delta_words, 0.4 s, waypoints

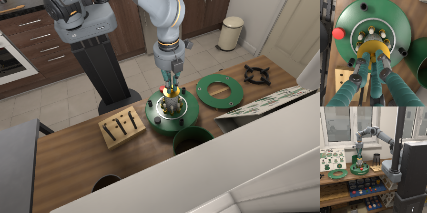R 3 486 432, 1 100 0, 99 -1 -14, 15. Base. Camera 687, -7 82 57, 100 9 0

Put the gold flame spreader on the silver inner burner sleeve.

R right 0 tipaway 0 open 40 B500500500
